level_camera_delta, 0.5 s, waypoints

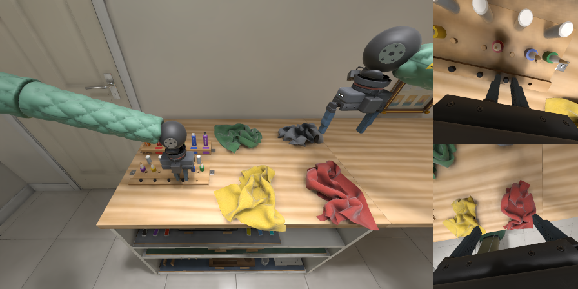R 383 274 403, 0 100 0, 100 0 3, 110. L -137 500 397, 0 100 0, 100 0 0, 22. Base. Camera 533, 0 64 77, 100 0 0

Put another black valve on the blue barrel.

R500500500500500500500 L500507500500501500478 B500500500
